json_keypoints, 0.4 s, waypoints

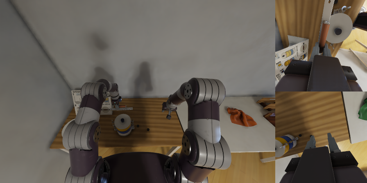R 458 -245 314, 30 -4 -95, -14 -99 0, 44. L 528 171 287, -1 0 -100, -100 -3 1, 17. Base. Camera 27 -1 956, 72 -1 -70, -2 -100 0
{"right": {"points": [422.3, -239.6, 427.9, 462.5, -213.5, 313.4, 453.8, -276.4, 313.6]}, "left": {"points": [530.2, 171.1, 406.9, 510.0, 170.4, 287.2, 546.8, 171.5, 286.7]}, "base": [0.0, 0.0, 0.000]}

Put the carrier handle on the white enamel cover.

{"right": {"points": [420.8, -239.9, 428.4, 461.1, -213.7, 314.0, 452.4, -276.7, 314.1]}, "left": {"points": [482.9, 163.3, 392.3, 471.2, 162.8, 272.5, 491.2, 163.6, 272.2]}, "base": [-0.1, 0.0, 0.000]}
